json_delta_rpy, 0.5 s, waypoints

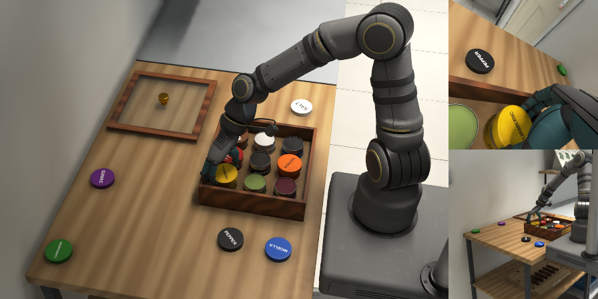R 420 -33 886, -7 -8 -99, 64 76 -11, 50, tips 13 6 105, 18 69 105, 3 68 105. Base. Camera 233 846 1887, 14 -68 -72, -98 -20 -1

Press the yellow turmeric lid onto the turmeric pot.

{"arm": {"position": {"x": -1.2, "y": -1.3, "z": -5.6}, "rotation": {"roll": 5.0, "pitch": -3.9, "yaw": -0.1}, "grip": 0.44, "thumb": {"thumb_x": 0.5, "thumb_y": 21.8, "thumb_z": -2.9}, "index": {"index_x": -0.5, "index_y": -14.4, "index_z": -1.9}, "middle": {"middle_x": 0.5, "middle_y": -6.9, "middle_z": -1.7}}, "base": {"forward": 0.0, "left": 0.1, "turn_left": 0.0}}
